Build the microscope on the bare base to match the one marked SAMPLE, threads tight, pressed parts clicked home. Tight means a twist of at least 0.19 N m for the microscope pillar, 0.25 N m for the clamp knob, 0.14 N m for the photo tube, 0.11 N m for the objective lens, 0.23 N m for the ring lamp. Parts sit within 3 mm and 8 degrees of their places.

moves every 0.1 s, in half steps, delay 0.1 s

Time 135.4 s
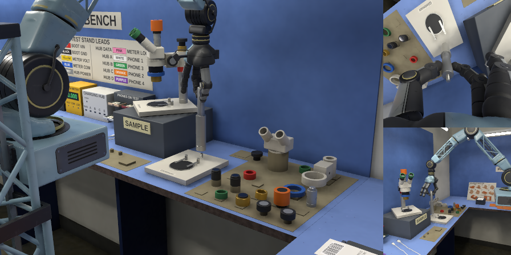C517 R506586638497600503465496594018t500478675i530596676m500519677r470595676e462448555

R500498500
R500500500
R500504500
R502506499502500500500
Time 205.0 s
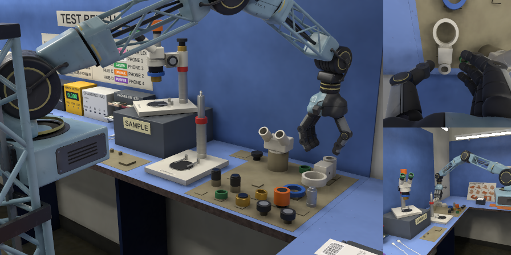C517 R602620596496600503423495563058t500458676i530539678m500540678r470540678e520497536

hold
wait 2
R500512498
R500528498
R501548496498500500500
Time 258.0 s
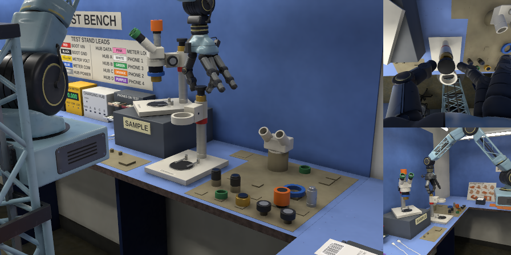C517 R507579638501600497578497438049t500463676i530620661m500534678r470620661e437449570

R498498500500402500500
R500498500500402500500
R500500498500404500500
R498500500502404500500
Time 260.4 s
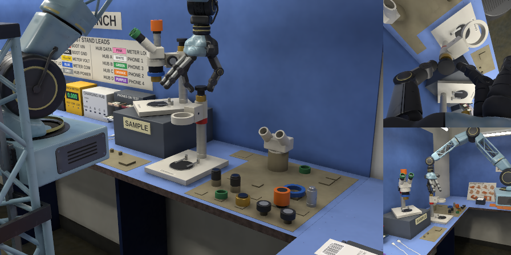C517 R506579638496600498407495464043t500466676i530625657m500532678r470625657e478451543

R500500502500436500500t500503499i500499500m500497499r500499500
R498500500500512500500t500511497i500496503m500485496r500496503
R498500500500574500500t500522493i500493506m500472489r500493506
R498498500500600500500t500528490i500492506m500462483r500492506
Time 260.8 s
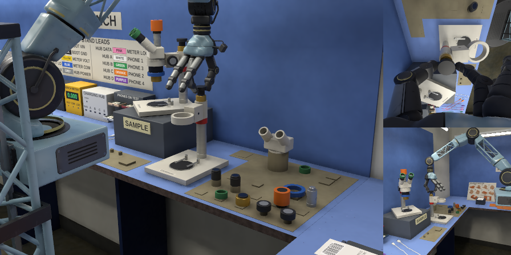C517 R506579638496600497428495431038t500467676i530623658m500528677r470623658e482453542

R498498500500604500500t500526490i500492506m500464484r500492506
R498498500500602500500t500526491i500492506r500492506
R498498500500600500500t500525492i500492505m500466486r500492505
R498498500500598500500t500524492i500492505m500467486r500492505
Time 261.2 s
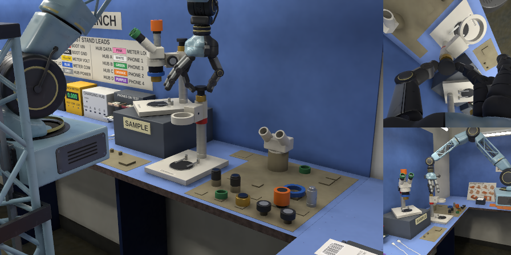C517 R506579638496600499400496504035t500469675i530613666m500527677r470613666e473449546

R498498500500598500500t500523492i500492505m500468487r500492505
R498498500500598500500t500522493i500492505m500469488r500492505
R500498500500596500500t500521493i500492505m500470488r500492505
R500498500500596500500i500491504r500491504
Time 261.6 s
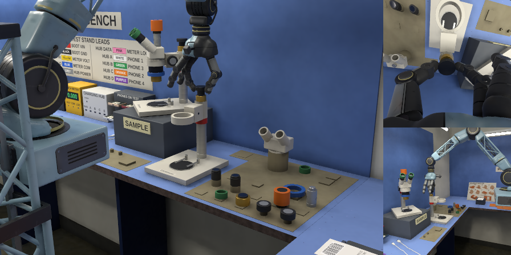C517 R506579638496600501421496561035t500469675i530604671m500527677r470604671e467447548

R500498500500598500500t500520494i500493503m500471489r500493503
R500498500500598500500m500472490
R500498500500596500500t500519494
R500498500500596500500m500473490
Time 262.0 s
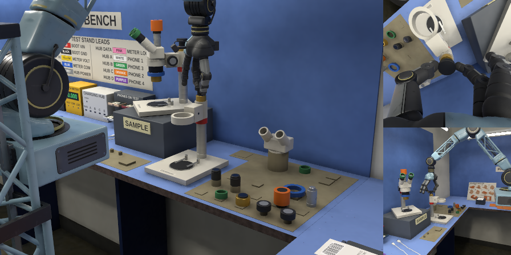C517 R506579638498600502478497598035t500469675i530596676m500527677r470596676e460445552

R500498500500594500500t500517494m500474490
R500498498500594500500t500517495m500474491
R502498499498596500500m500475491
R502498499498598500500
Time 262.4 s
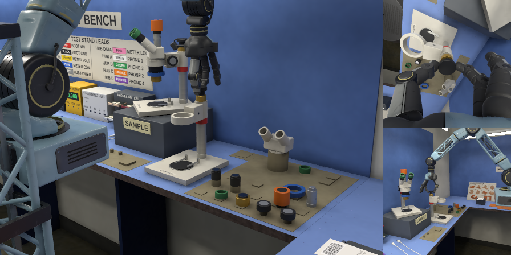C517 R506579638501600502552498586035t500469675i530595676m500528678r470595676e451445558

R502500499500598500500t500516495
R500498498500598500500m500476491
R501498496500598500500
R501500496498598500500
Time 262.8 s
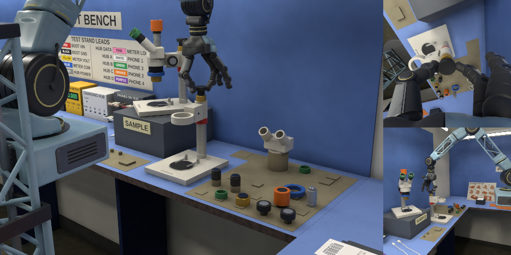C517 R506579639502600500595498532035t500469676i530595676m500528678r470595676e445446563

R501498496500598500500
R501500496500596502500
R501500496500598502500
R501500496498600501500
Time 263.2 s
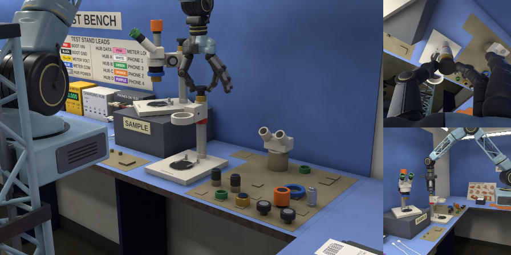C517 R507579639501600498593498464035t500469676i530595676m500528677r470595676e439448568

R501500496498600500500
R499500496500600500500
R499498496500602500500
R499500496500602502500t500508498m500488497
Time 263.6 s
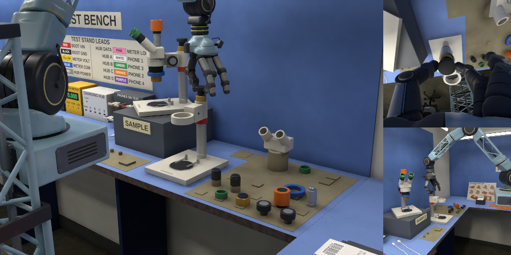C517 R507579638500600497547497412035t500469676i530595676m500527677r470595676e433451574

R499500496500602502500t500501500m500500501
R499500496500590500500t500499500m500501500
R499500498498554500500
Rt500500499m500501499
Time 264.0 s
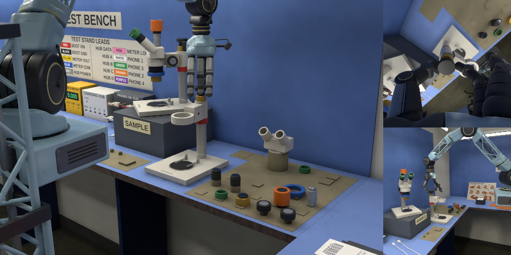C517 R507579638498600497487497401039t500467676i530595676m500528678r470595676e429453577

Rm500501500
Rt500497500m500504500
Rt500496500
hold
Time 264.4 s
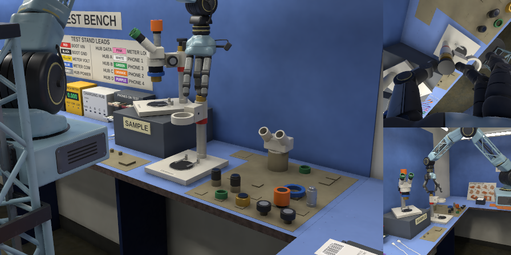C517 R507579638498600497479496402042t500465676i530595676m500530678r470595676e428454578

R500500500500488500500t500498500i500505498m500502500r500505498
R500500500500452500500t500500499i500517491r500517491
R500500500500418500500t500501500i500520489m500501500r500520489
R500498500500402500500i500519488m500501500r500519488
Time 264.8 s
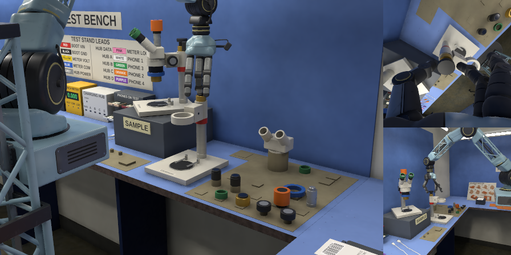C517 R507579638498600496493496400048t500462676i530601673m500533678r470601673e429454577

R500498500500400500500i500514489r500514490
R500498500502400500500i500509492r500509492
R500500500500400500500i500506495
R500500500500400500500r500504496
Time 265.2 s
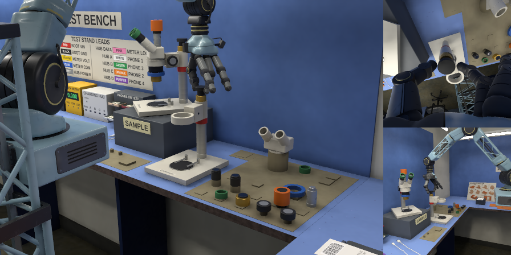C517 R507579638500600497566497425048t500463676i530622659m500534678r470621661e437449570

R498500501500400500500r500505496
R498500500500400500500
R500498500502402500500r500505496
R500498500500404500500r500502498
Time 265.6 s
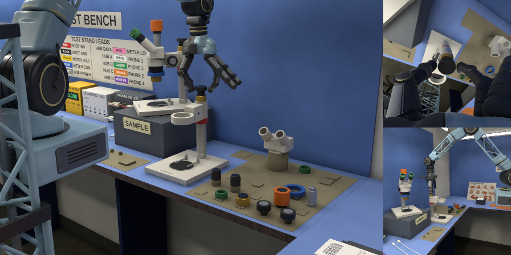C517 R506579638502600498598497478048t500463676i530624657m500534678r470623659e441447566

R500500500500404500500
R498500500500404500500
R499500498500404500500i500500499r500502498
R500498498500404500500
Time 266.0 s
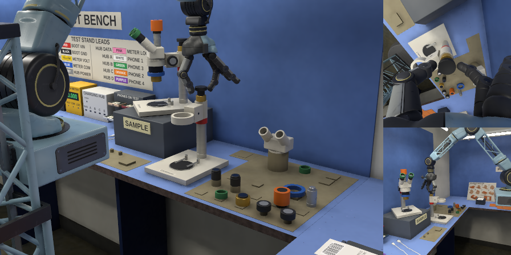C517 R506579638502600500589498546048t500463676i530624657m500534678r470623659e447446561

R500500498500404500500i500501499r500503497
R500500500500404502500i500505496
R499500498500404502500i500505496
R500500498500406500500i500503497
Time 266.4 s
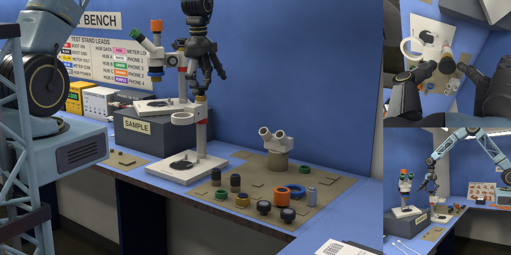C517 R506579638501600502531498595048t500463676i530624658m500534678r470622659e456445555

R500500498500406500500
R500500500500404500500
R500500500500404500500
R500500498500404500500i500503497
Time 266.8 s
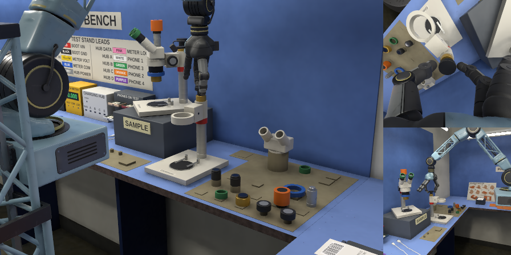C517 R506579638499600502473498596048t500463676i530622659m500534678r470622659e461445551

R500500498500404500500
R500500498500404502500e533510486
R502500500500404502500i500504496
R502500500500404500500t500502500i500503497m500499500r500502498
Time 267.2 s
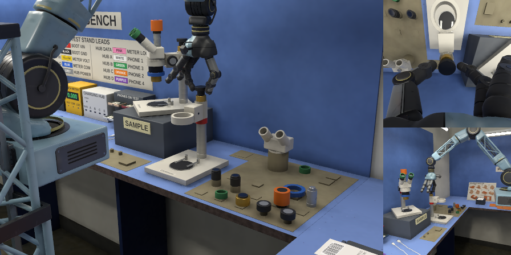C517 R506579638497600501418497557048t500463676i530622659m500534678r470622659e468447548

R500500500500404500500t500505500m500496500
R500500500500402500500
R500502500500400500500t500505500i500503497m500496500r500503497
R502500500500400500500t500499500m500496500
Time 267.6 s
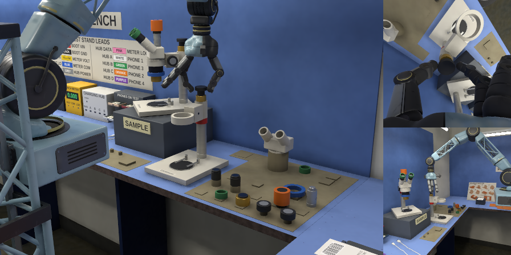C517 R506579638496600499401495491042t500466676i530621660m500531678r470621660e475450545

R500500500500430500500t500499500m500496500
R498500501500504500500m500496500
R498500501500568500500t500506499m500494499
R498498501500598500500t500517495i500501499m500479492r500500499
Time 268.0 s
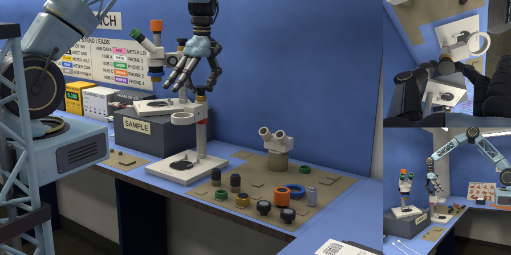C517 R506580637496600498413495451040t500466676i530621661m500528678r470621660e480452543

R500500500500602500500t500526491i500497503m500465484r500497503
R500500498500602500500t500528490i500493505m500461482r500494505
R499498498500602500500t500528490i500492506m500461482r500494505
R498498500500600500500i500492505r500493505
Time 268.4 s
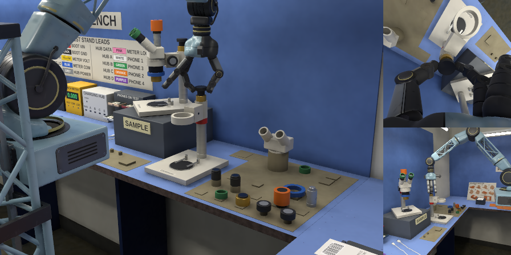C517 R506580638496600500402496519035t500469675i530617664m500527677r470617664e472449546

R500498500500598500500t500527490i500492505r500494504
R498498500500596500500i500492505r500496503
R498498500500596500500i500492505r500495503
R500498500500596500500i500492504
